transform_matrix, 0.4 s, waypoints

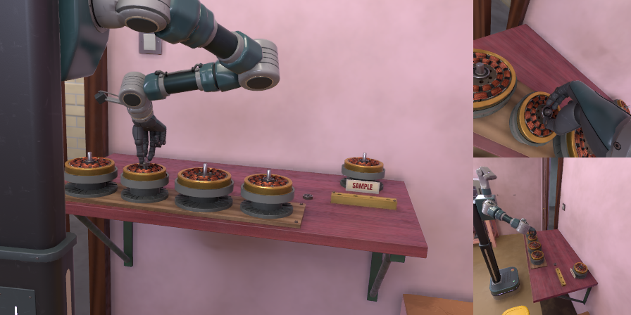R 452 -50 125, -2 0 -100, 100 -9 -2, 23, tips 15 28 124, 24 65 125, 6 65 125, -10 40 66, -22 39 59. Base. Camera -906 -456 478, 97 11 -24, 12 -99 4
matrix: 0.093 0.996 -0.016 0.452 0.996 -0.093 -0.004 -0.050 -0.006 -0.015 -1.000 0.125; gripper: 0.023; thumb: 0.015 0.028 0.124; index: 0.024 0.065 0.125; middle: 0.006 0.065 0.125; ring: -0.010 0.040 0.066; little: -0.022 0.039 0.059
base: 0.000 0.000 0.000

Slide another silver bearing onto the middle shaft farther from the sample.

matrix: 0.092 0.996 -0.016 0.451 0.996 -0.092 -0.004 -0.050 -0.005 -0.015 -1.000 0.124; gripper: 0.000; thumb: 0.017 0.052 0.116; index: 0.022 0.053 0.122; middle: 0.005 0.052 0.120; ring: -0.010 0.040 0.063; little: -0.021 0.039 0.057
